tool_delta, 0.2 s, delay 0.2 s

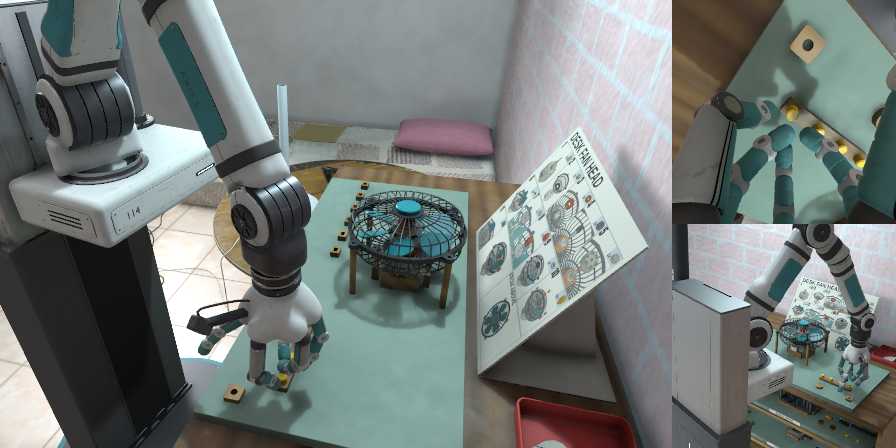R -72 503 445, 0 100 0, 49 0 87, 32, tips 0 -24 147, 110 -36 130, 14 19 147, -14 20 146, 2 0 139. Base. Camera 567, 0 52 85, 100 0 0

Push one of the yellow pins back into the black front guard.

R509504520t500501500i501500499m500500500r501499500l500500500 B500500500
